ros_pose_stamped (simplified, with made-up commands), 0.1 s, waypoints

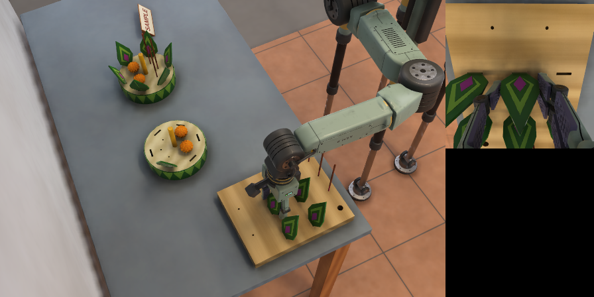R 650 375 795, 4 0 -100, 1 -100 0, 55. Base. Camera 933 844 1913, -17 -51 -84, -90 42 -7
pose: {position: {x: 0.6498, y: 0.3754, z: 0.7947}, orientation: {x: 1.000, y: 0.003, z: 0.018, w: 0.002}}
gripper: {position: 0.0548}
base: {forward: 0.0000, left: 0.0000, turn_left: 0.000}

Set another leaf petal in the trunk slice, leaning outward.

pose: {position: {x: 0.6497, y: 0.3754, z: 0.8023}, orientation: {x: 1.000, y: -0.004, z: 0.017, w: -0.001}}
gripper: {position: 0.0547}
base: {forward: 0.0002, left: -0.0005, turn_left: 0.000}
